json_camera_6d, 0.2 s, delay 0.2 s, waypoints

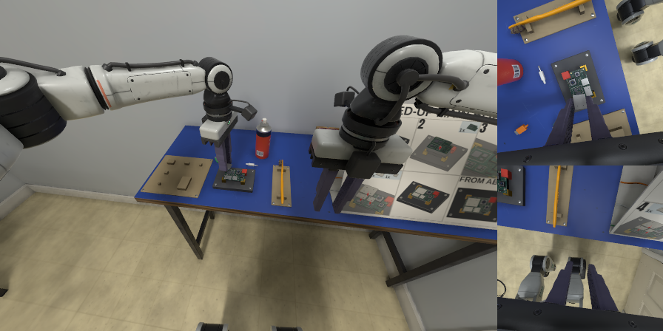R 168 84 371, -1 76 65, 99 9 -9, 30. L -73 -6 551, 0 71 70, -31 67 -68, 24. Base. Head 2 45. Camera 1253, 0 -71 -71
{"right": {"position": [0.168, 0.084, 0.371], "rotation": [0.128, -0.645, 0.753, 0.992, 0.091, -0.090], "gripper": 0.030}, "left": {"position": [-0.073, -0.006, 0.551], "rotation": [0.951, 0.221, -0.218, -0.311, 0.668, -0.676], "gripper": 0.024}, "base": [0.000, 0.000, 0.000], "head": [0.035, 0.786]}

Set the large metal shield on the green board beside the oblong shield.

{"right": {"position": [0.168, 0.084, 0.371], "rotation": [0.128, -0.651, 0.748, 0.992, 0.092, -0.089], "gripper": 0.030}, "left": {"position": [-0.063, 0.011, 0.565], "rotation": [0.990, 0.099, -0.100, -0.140, 0.702, -0.699], "gripper": 0.021}, "base": [0.000, 0.000, 0.000], "head": [0.036, 0.781]}
